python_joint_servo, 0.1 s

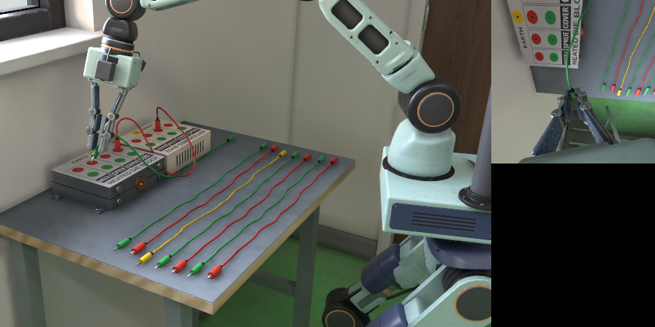R joints -10 42 -2 65 17 62 93, 681 160 170, 16 25 -95, -99 3 -16, 10. Torso joints 288. Base. Camera 200 1249 640, 15 -90 -40, -98 -18 3
arm.servo_j([-0.170, 0.738, -0.042, 1.129, 0.288, 1.088, 1.616])
arm.gripper.move(0.010)
torso.move(0.288)
base.move(0.000, 0.000, 0.000)

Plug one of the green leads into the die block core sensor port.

arm.servo_j([-0.219, 0.729, -0.103, 1.053, 0.163, 1.185, 1.604])
arm.gripper.move(0.000)
